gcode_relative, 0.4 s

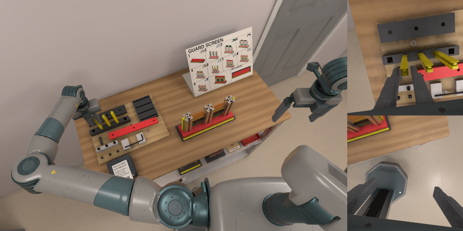R 379 -202 379, 0 0 -100, 0 -100 0, 128. L 483 661 132, -2 0 -100, 41 -91 -1, 26. Base. Camera 24 229 1084, 46 3 -89, 1 -100 -3

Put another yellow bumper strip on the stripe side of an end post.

T2 G91 G1 X0.1 Y0.2 Z-0.6 A-0.1 B0.2 C0.0 S0.9
